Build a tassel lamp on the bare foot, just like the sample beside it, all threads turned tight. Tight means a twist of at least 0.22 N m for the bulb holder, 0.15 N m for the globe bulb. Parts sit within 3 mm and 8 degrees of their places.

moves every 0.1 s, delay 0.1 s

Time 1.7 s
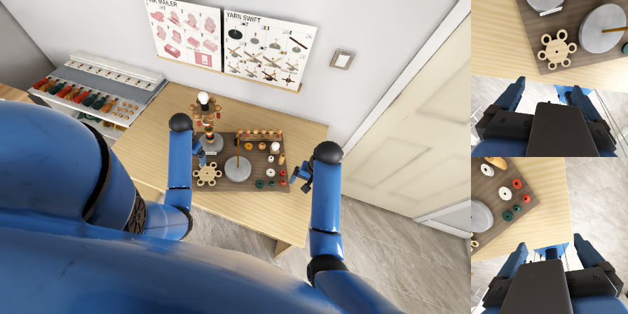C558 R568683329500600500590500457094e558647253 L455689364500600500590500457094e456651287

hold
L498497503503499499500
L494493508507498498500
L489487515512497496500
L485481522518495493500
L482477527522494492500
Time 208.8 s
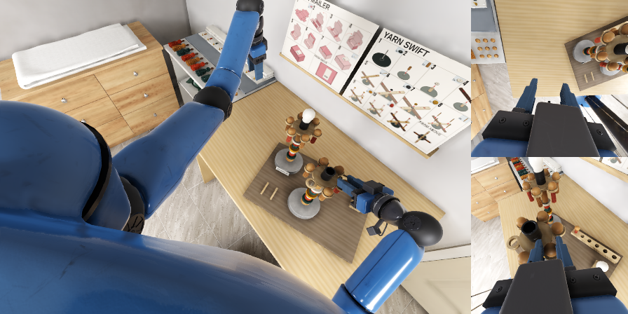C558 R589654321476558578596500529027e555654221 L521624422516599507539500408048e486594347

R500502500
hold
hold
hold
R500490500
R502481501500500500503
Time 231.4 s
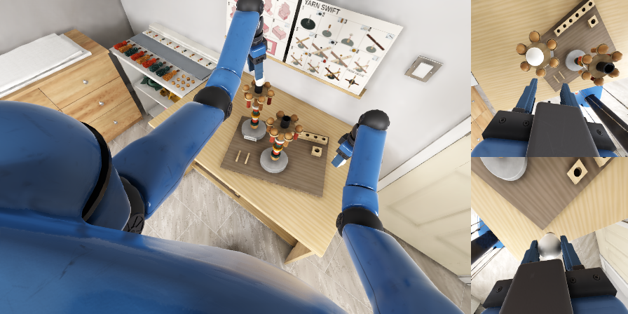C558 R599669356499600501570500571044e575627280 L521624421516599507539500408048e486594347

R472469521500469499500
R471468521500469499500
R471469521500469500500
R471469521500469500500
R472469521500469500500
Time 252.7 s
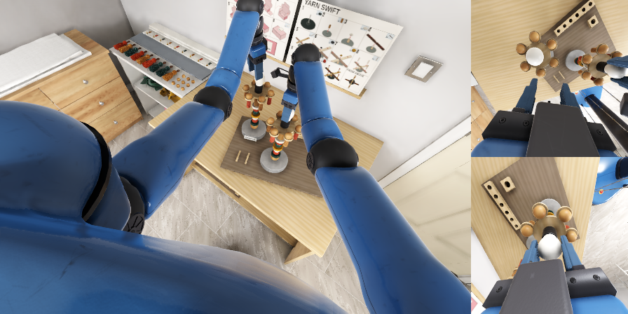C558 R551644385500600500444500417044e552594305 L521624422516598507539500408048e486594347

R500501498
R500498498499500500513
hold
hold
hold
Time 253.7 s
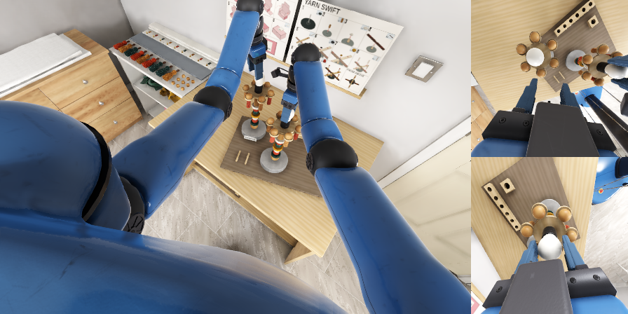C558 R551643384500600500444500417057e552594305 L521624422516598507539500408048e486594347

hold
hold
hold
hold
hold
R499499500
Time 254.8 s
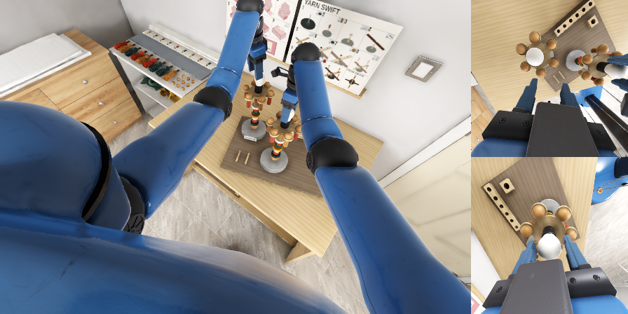C558 R550643385500600499444500417057e552594305 L521624422516599507539500408048e486594347

R500492499500488500500
R500490499500484500500
R500489500500482500500
R500489500500482500500
R500489499500481501500
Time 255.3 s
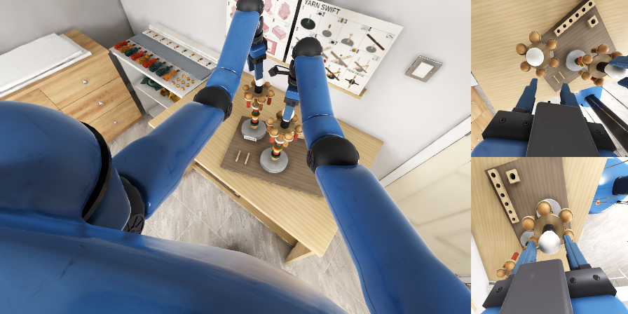C558 R550638385500600500472500404057e552592306 L521624422516599507539500408048e486594347

R501489500500481501500
R506488501501483500500
R513489502502486499500
R530493505504495499500
R547497508507505499500
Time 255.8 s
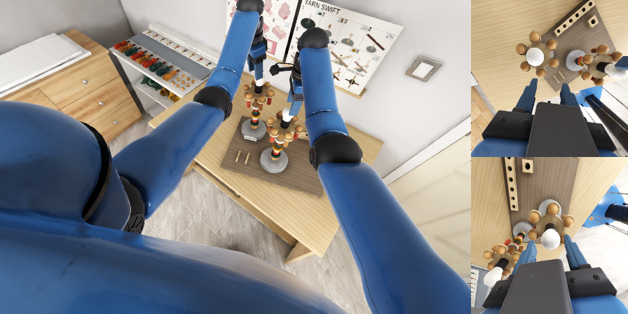C558 R555633385500600502499502400057e556591306 L521624422516598507539500408048e486594347

R554499510508509500500
R555499510508509500500
R553498509507509499500
R548498509507508499500
R537498507506506499500
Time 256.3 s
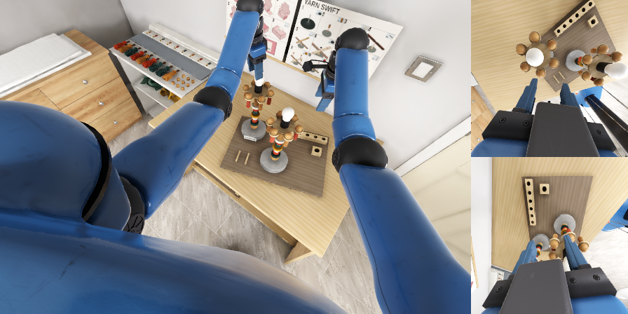C558 R586632391503599517482517403057e569592305 L521624422516599507539500408048e485594347

R525498504504504499500
R512499502
R504499501501501500500
hold
hold
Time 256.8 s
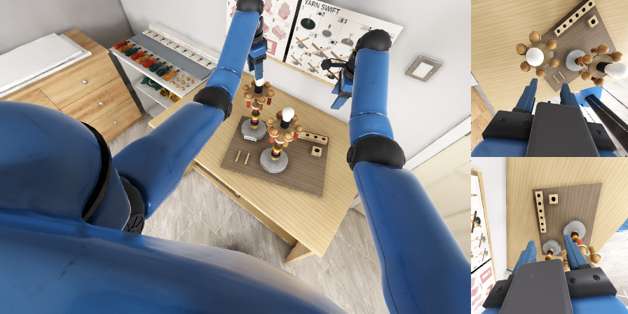C558 R593631392504598520478521405057e573591304 L521624422516599507539500408048e486594347

hold
hold
hold
hold
hold
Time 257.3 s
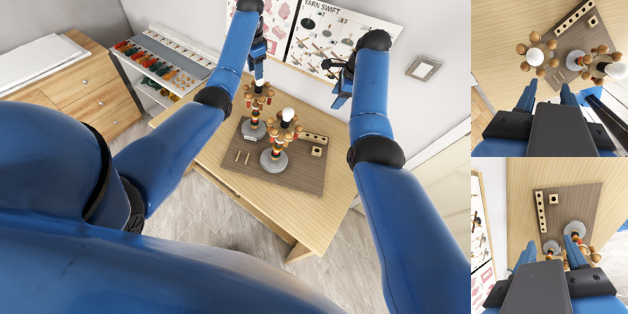C558 R593631392504598520478521405057e573591304 L521624422516599507539500408048e486594347

hold
hold
hold
hold
hold
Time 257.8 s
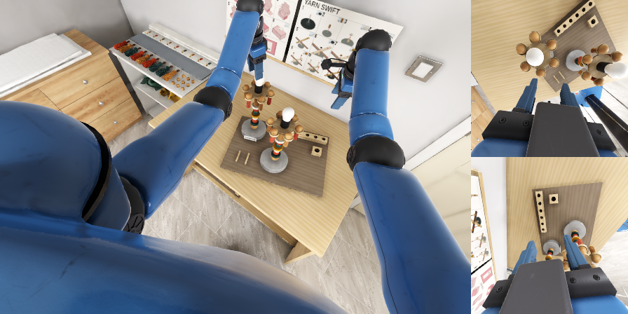C558 R593631392504598520478521405057e573591304 L521624422516599507539500408048e486594347

done
